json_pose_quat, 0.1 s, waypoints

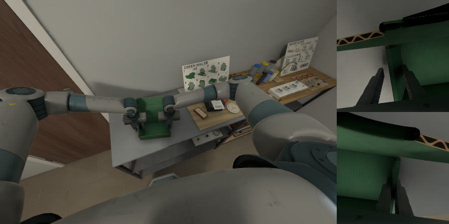R 485 -117 27, 0 0 -100, -13 -99 0, 9. L 513 81 33, 0 -1 -100, -13 -99 1, 45. Base. Head -14 54. Camera 123 -19 736, 56 -14 -81, -25 -97 0
{"right": {"position": [0.485, -0.117, 0.027], "rotation": [0.002, 0.998, -0.067, 0.001], "gripper": 0.009}, "left": {"position": [0.513, 0.081, 0.033], "rotation": [0.003, 0.998, -0.065, 0.000], "gripper": 0.045}, "base": [0.000, 0.000, 0.000], "head": [-0.251, 0.949]}

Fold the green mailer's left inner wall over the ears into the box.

{"right": {"position": [0.485, -0.116, 0.016], "rotation": [-0.002, 0.998, -0.065, 0.000], "gripper": 0.004}, "left": {"position": [0.514, 0.080, 0.027], "rotation": [0.000, 0.998, -0.066, -0.001], "gripper": 0.033}, "head": [-0.265, 0.942]}
